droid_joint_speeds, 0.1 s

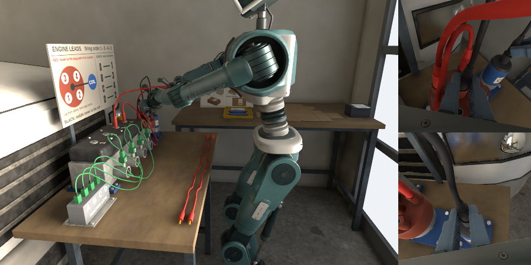R joints 78 71 -101 83 107 -19 -23, 592 -421 182, 72 26 -65, 35 -94 0, 13. L joints 66 -18 -83 42 38 -26 30, 593 -270 189, 57 -64 -52, -74 -67 0, 13. Torso joints 447. Base. Camera 117 1041 512, 13 -94 -31, -99 -13 -2

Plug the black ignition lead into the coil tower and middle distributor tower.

[-0.06, -0.03, 0.05, -0.08, 0.13, -0.02, -0.14, 0.74, -0.01, -0.05, 0.00, -0.11, 0.00, 0.08, -0.03, 0.74, 0.000, 0.000, 0.000, 0.00]
